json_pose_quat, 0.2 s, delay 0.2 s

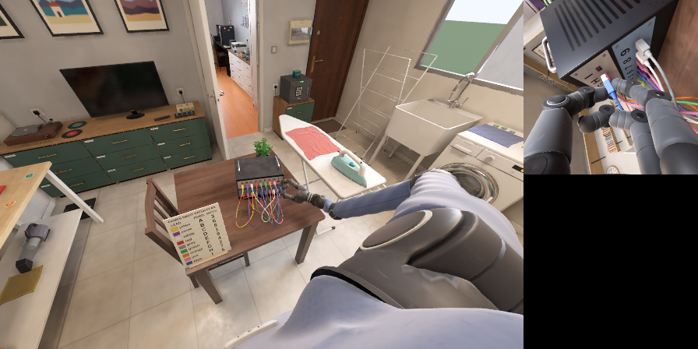R 716 -563 896, 89 44 -8, -32 50 -81, 0, tips 0 -14 168, 15 10 176, -15 -25 119. Base. Camera 124 -55 1738, 61 -39 -69, -54 -84 0
{"arm": {"position": [0.716, -0.563, 0.896], "rotation": [0.659, -0.474, 0.561, -0.163], "gripper": 0.000, "thumb": [0.000, -0.014, 0.168], "index": [0.015, 0.010, 0.176], "middle": [-0.015, -0.025, 0.119]}, "base": [0.000, 0.000, 0.000]}

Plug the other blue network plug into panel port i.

{"arm": {"position": [0.719, -0.565, 0.896], "rotation": [0.654, -0.470, 0.566, -0.175], "thumb": [0.000, -0.002, 0.162], "index": [0.015, -0.008, 0.167]}}
